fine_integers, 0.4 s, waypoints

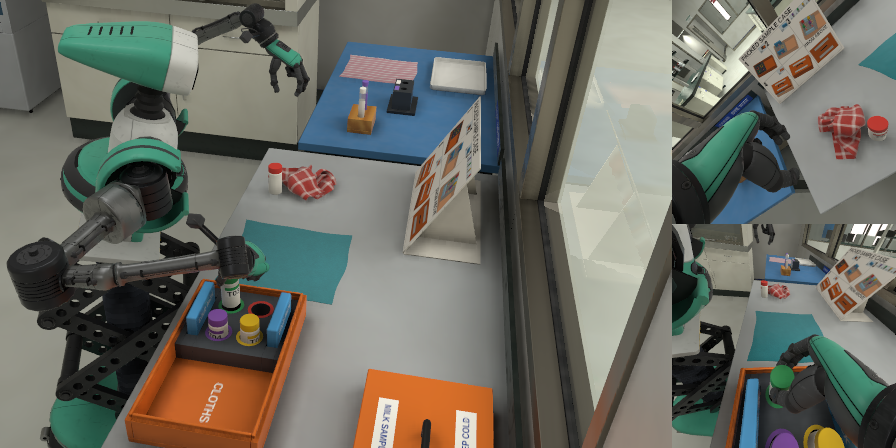R 227 -345 131, -33 36 -87, 69 72 4, 30, tips 16 23 124, 24 67 125, 6 69 125, -10 42 56, -22 42 51. L 440 351 237, 1 -1 -100, -91 43 -1, 46, tips 15 -16 124, 24 -77 125, 6 -77 125, -10 -41 66, -21 -39 60. Base. Camera 188 -1489 1014, 18 81 -55, 98 -19 4
22705,-34548,13144,-9765,-24766,-3096,3029,1562,2276,12418,2360,6703,12519,646,6907,12528,-1034,4207,5630,-2195,4153,5122,43967,35080,23693,-16803,26457,-180,4603,1529,-1596,12420,2399,-7684,12534,598,-7715,12527,-959,-4074,6608,-2130,-3867,5955,0,0,0

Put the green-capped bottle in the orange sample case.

22768,-34544,12166,-9776,-24769,-3089,1569,1740,4373,11848,2189,5641,12232,611,5750,12133,-1054,4228,5617,-2155,4153,5108,43978,35086,23684,-16803,26458,-180,4620,1523,-1605,12421,2396,-7689,12532,595,-7720,12523,-961,-4085,6584,-2076,-3873,5888,10,7,5
